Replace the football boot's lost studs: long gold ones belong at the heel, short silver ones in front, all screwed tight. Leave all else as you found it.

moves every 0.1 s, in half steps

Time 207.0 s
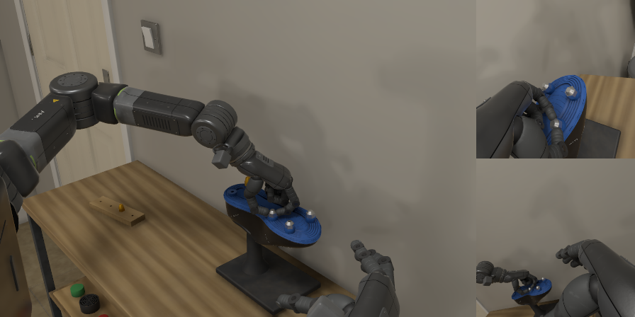C525 R521611387456522587584475549096t515488623i521606624m504606625r487607622l472604602e475655292 L509650486499600500401499512004t518467606i519440607m507456563r490459557l478459552e413594517

L502498499499582498500m500499499r499499499
Re501500502 L501498497499582498500r500498499e519530500
L501498497500582500500e534544494
L501498497500592500500
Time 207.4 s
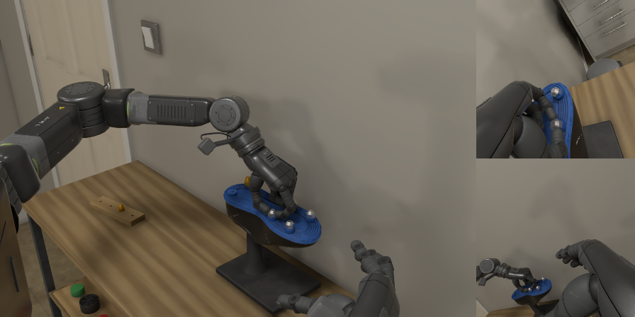C525 R521611387456522587584475549096t515488623i521606624m504606625r487607622l472604602e475656292 L510650486500600501423499564004t518466606i519440607m507455563r490457556l478459551e416599516

L501498496500604500500t500496498
L501498496500600500500i500503499
L498498494498588501500m500500501
L499498496498558501500r500500501l500500501
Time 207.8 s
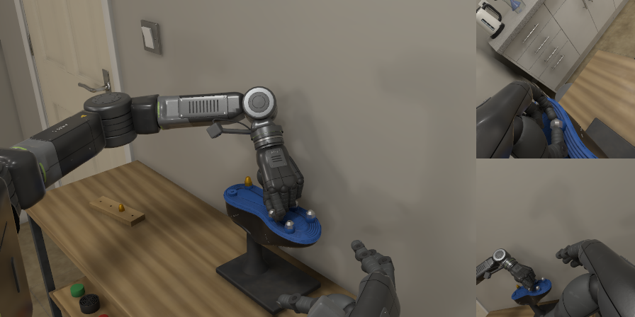C525 R521611387456522587584475549096t515488623i521606624m504606625r487607622l472604602e475656292 L510650486501600500476500597004t518467606i518440607m507455563r490457556l478459551e430604511

hold
Lt500497499m500500501
Ll501500501
Lr500501501
Lt500498499i500502499
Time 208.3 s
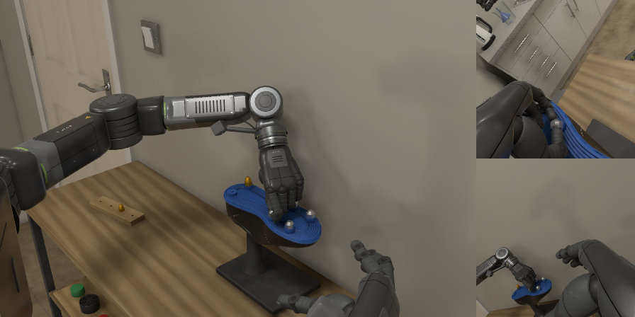C525 R521611387456522587584475549096t515488623i521606624m504606625r487607622l472604602e475656292 L510650485500600499482501598004t518467606i518440607m507455564r490458558l478459552e433604510

L497498499502498499500t500499500i500501500r500500499l499500500
L497496499502494499500t500501500i500499500r500499499
L497494499500484500500t500502500i500498500
L497492499500464500500t500502500i500497500
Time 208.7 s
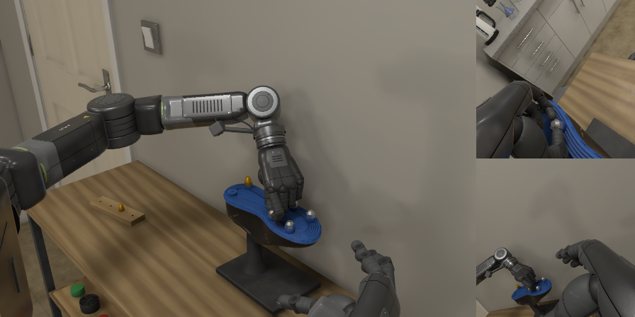C525 R521611387456522587584475549096t515488623i521606624m504606625r487607622l472604602e475656292 L510649485500600500474500597007t518468606i518438607m507455564r490457557l477459552e431604510

L498494501500430500500t500503500i500497500
L497496503500404500500i500497500m500501502r500501502l501500501e420488531
L496496501500398500500m500501505r500500503l500500502
L496494499499402498500t500501500m500500506r500502506l501502505
